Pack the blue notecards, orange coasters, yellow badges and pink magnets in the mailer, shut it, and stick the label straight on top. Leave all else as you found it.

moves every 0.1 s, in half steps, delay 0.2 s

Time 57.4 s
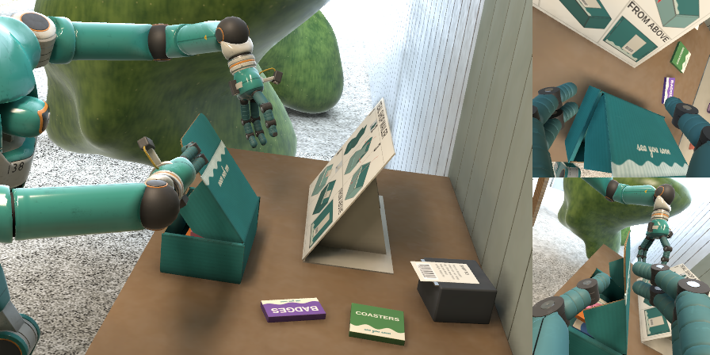C522 R477621553507506600579439498024t500479645i512520647m488520647e401614474 L515630623537583459518450415095t500556646i512445647m488445647e447600704

L513558444496562499500
L509556435489562500500
L501552419480560501500
L492546408476556500500
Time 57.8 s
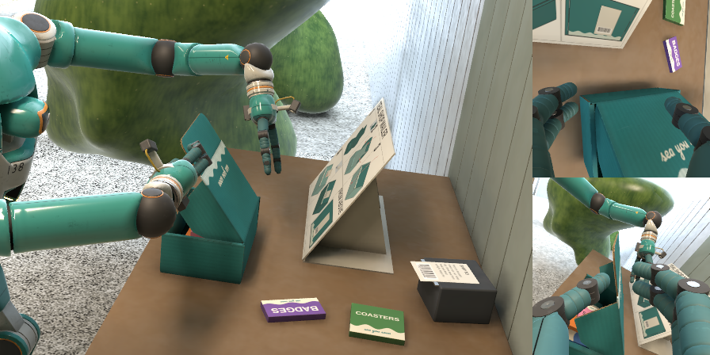C522 R478620553511500599580441491024t500479645i512520647m488520647e400621475 L518642612517582445477449417095t500556646i512445647m488445647e452608694

L488534418479544499500
L489522438483530501500
L494510468490516499500
L500504489
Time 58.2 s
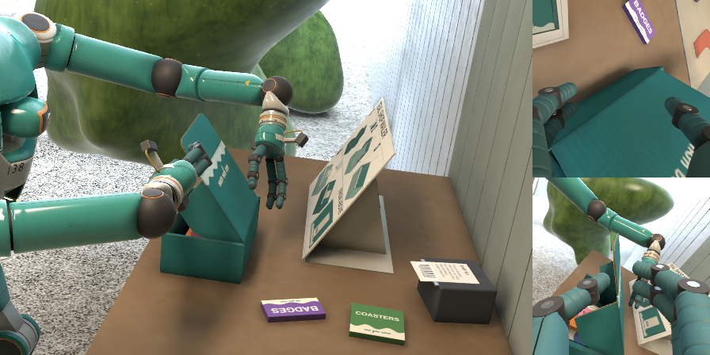C522 R478621553511500599580441491024t500479645i512520647m488520647e400621475 L516650594493572431451438439095t500556646i512445647m488445647e456615676

hold
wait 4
L501500501
hold
hold
